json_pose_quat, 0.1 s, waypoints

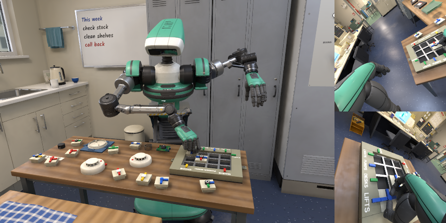R 484 104 824, 4 6 -100, 77 64 7, 5, tips 17 32 106, 19 59 108, 6 45 63, -10 43 56, -22 41 51. L 374 401 1035, 0 1 -100, -100 1 0, 96, tips 15 12 123, 21 -106 124, 4 -106 125, -13 -107 122, -28 -104 102. Base. Camera 1389 15 1287, -96 -2 -28, -1 100 -3
{"right": {"position": [0.484, 0.104, 0.824], "rotation": [0.003, 0.424, 0.905, 0.036], "gripper": 0.005, "thumb": [0.017, 0.032, 0.106], "index": [0.019, 0.059, 0.108], "middle": [0.006, 0.045, 0.063], "ring": [-0.010, 0.043, 0.056], "little": [-0.022, 0.041, 0.051]}, "left": {"position": [0.374, 0.401, 1.035], "rotation": [0.004, -0.705, 0.709, 0.003], "gripper": 0.096, "thumb": [0.015, 0.012, 0.123], "index": [0.021, -0.106, 0.124], "middle": [0.004, -0.106, 0.125], "ring": [-0.013, -0.107, 0.122], "little": [-0.028, -0.104, 0.102]}, "base": [0.000, 0.000, 0.000]}

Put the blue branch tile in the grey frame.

{"right": {"position": [0.485, 0.103, 0.824], "gripper": 0.009, "thumb": [0.017, 0.030, 0.106], "index": [0.019, 0.063, 0.108], "middle": [0.006, 0.045, 0.064], "little": [-0.021, 0.041, 0.052]}, "left": {"position": [0.374, 0.400, 1.034], "rotation": [0.000, -0.707, 0.707, 0.000]}}
